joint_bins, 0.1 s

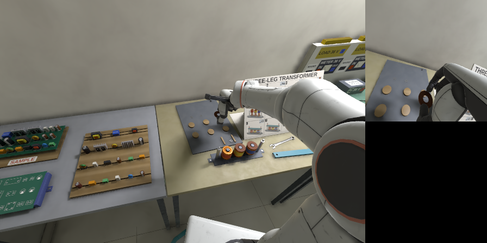R joints -10 2 121 -3 19 3, 617 126 145, 5 12 -99, 100 3 5, 22, tips 24 37 154, 24 97 156, 9 64 89, -14 61 80, -31 59 73. Torso joints 445. Base. Camera 19 174 711, 67 15 -73, 22 -98 0

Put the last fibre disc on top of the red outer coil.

133 122 134 152 133 87 13 128 128 128 128 128 128 128 128 128 128 128 128 128 128 128 128 128 128 128
